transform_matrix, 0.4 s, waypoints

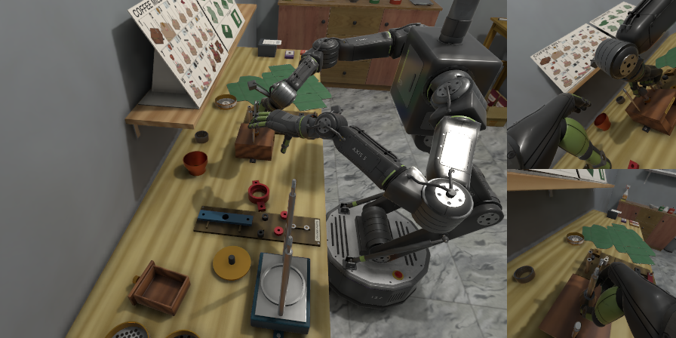R 581 -6 125, 42 2 -91, 3 -100 -1, 18, tips 15 23 124, 15 68 125, 7 45 62, -10 42 56, -22 42 51. L 513 214 219, 44 -24 -87, -77 41 -50, 96, tips 15 12 123, 21 -106 124, 4 -106 125, -13 -107 122, -28 -104 102. Base. Camera 455 977 760, 11 -74 -66, -99 -14 0
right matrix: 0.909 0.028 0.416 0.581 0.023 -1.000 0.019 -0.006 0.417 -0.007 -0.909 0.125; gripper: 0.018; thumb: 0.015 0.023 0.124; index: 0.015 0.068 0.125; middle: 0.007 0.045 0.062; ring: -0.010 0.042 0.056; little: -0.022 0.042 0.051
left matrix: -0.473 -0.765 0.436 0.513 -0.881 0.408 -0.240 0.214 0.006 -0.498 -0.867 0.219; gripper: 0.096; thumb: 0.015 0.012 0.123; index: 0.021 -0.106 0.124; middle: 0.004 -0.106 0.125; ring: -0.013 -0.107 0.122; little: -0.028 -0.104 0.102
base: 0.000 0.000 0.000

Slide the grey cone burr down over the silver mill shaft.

right matrix: 0.911 0.028 0.412 0.582 0.020 -0.999 0.025 -0.005 0.413 -0.014 -0.911 0.120; gripper: 0.003; thumb: 0.017 0.041 0.120; index: 0.018 0.050 0.120; middle: 0.007 0.044 0.063; ring: -0.011 0.043 0.056; little: -0.021 0.041 0.052
